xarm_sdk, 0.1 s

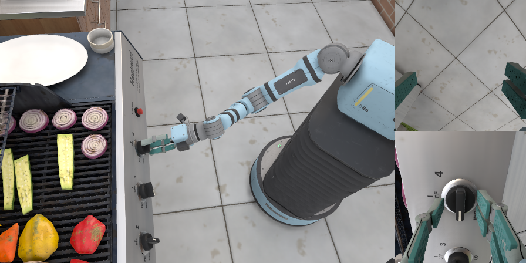R 575 -553 821, 65 -66 -37, -28 25 -93, 50. L 552 212 812, 0 0 -100, 0 100 0, 120. Camera 862 -207 1724, -42 -24 -87, -60 80 7
right.set_servo_cartesian([574.6, -552.8, 821.4, -111.8, -1.4, -134.9])
right.set_gripper_position(353)
left.set_servo_cartesian([552.1, 212.1, 811.9, 180.0, 0.0, 180.0])
left.set_gripper_position(850)

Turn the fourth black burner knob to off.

right.set_servo_cartesian([574.1, -552.8, 821.1, -112.2, 0.1, -134.9])
right.set_gripper_position(169)
left.set_servo_cartesian([552.0, 212.0, 811.9, 180.0, 0.0, 180.0])
